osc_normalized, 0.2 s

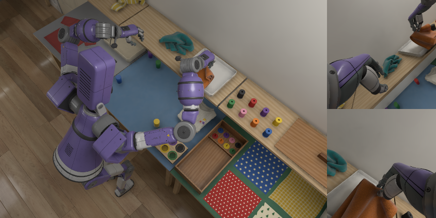R 644 -200 1276, 32 1 -95, 95 3 32, 3, tips 12 34 125, 22 51 126, 4 53 127, -13 47 122. L 489 146 1283, 33 -8 -94, -91 23 -34, 29, tips 15 -25 124, 21 -69 125, 4 -69 125, -13 -69 122. Base. Camera -102 -640 2353, 33 33 -88, 72 -70 1

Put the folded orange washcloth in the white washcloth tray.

[0.114, -0.003, -0.104, -0.008, 0.035, -0.023, 1.00, 0.000, 0.000, 0.000, 0.000, 0.000, 0.000, 0.000, 0.000, 0.000, 0.000, 0.000, 0.000, 0.000, 0.000, 0.000, 0.000, 0.000, 0.000, 0.39, 0.000, 0.000, 0.000, 0.000, 0.000, 0.000, 0.000, 0.000, 0.000, 0.000, 0.000, 0.000, 0.000, 0.000, 0.000]
